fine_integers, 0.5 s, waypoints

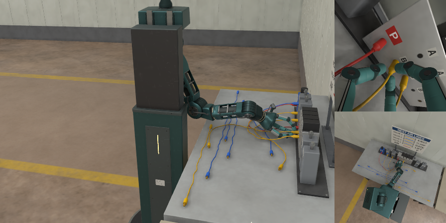R 49 -590 50, -1 -91 -40, -87 -19 46, 17, tips 0 -17 151, 16 9 152, -12 7 151. Base. Camera -1620 -495 874, 87 27 -40, 28 -96 -4
4868,-59004,5030,17709,-10339,6622,1650,0,-1717,15148,1565,904,15181,-1248,721,15092,0,0,0

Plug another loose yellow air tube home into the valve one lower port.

4820,-55929,7103,17512,-10674,6338,3208,0,-2344,15215,2111,1215,15245,-2219,1281,15257,-3,0,1
